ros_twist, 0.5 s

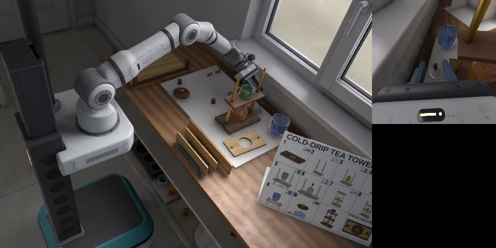R 801 -106 877, 23 -83 -50, -96 -27 0, 39. Base. Camera -242 -906 1884, 44 54 -71, 84 -53 11

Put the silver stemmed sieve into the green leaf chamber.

twist: {linear: {x: 0.010, y: -0.045, z: -0.069}, angular: {x: 0.00, y: 0.00, z: 0.00}}
gripper: {position: 0.039}
cmd_vel: {linear: {x: 0.000, y: 0.000}, angular: {z: 0.000}}
